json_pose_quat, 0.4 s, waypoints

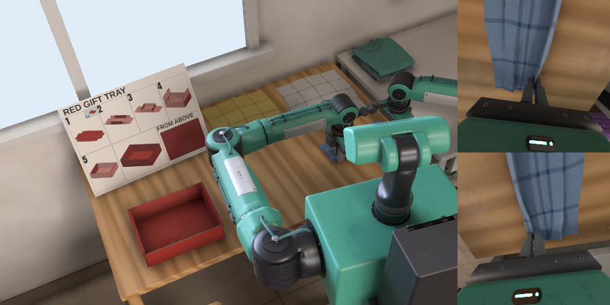R 553 -291 774, 0 0 -100, 99 17 0, 5. L 518 -91 774, 1 -1 -100, -98 -18 -1, 6. Base. Camera -546 412 2040, 68 -10 -72, -24 -97 -9
{"right": {"position": [0.553, -0.291, 0.774], "rotation": [0.000, 0.644, 0.765, 0.001], "gripper": 0.005}, "left": {"position": [0.518, -0.091, 0.774], "rotation": [0.001, -0.768, 0.641, -0.006], "gripper": 0.006}, "base": [0.000, 0.000, 0.000]}

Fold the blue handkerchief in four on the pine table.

{"right": {"position": [0.554, -0.291, 0.771], "rotation": [-0.003, 0.644, 0.765, 0.000], "gripper": 0.000}, "left": {"position": [0.519, -0.091, 0.771], "rotation": [0.001, -0.769, 0.639, -0.003], "gripper": 0.001}}
